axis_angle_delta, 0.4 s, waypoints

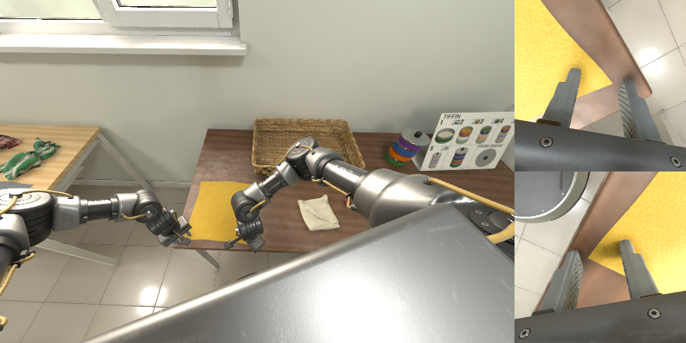R 317 -62 13, 3 1 -100, 92 39 3, 38. L 427 202 13, 1 -2 -100, -39 92 -3, 38. Base. Camera 119 -24 787, 56 -19 -81, -32 -95 0

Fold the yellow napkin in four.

right position: 0.5 0.2 -0.2; rotation: -0.41 0.65 0.64 0.6; gripper: 3.0
left position: 0.1 -0.5 -0.2; rotation: -0.83 -0.53 -0.17 0.7; gripper: 3.0
base: 0.0 0.0 0.0
